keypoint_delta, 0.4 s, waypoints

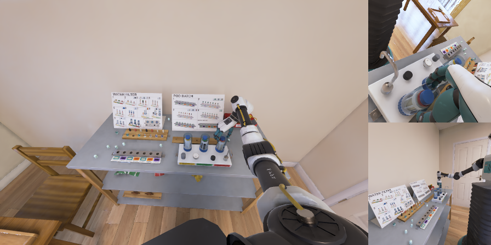R 241 571 527, -1 100 0, -94 -1 -34, 60, tips 15 9 124, 24 84 125, 6 84 126, -10 40 66, -22 39 60. Base. Head -22 40. Camera 723, 0 64 76, 100 0 0

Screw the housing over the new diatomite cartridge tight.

R499500500492500497509501504t500505500i500495500m500495500r500500500l501500500 B500500500 E500500
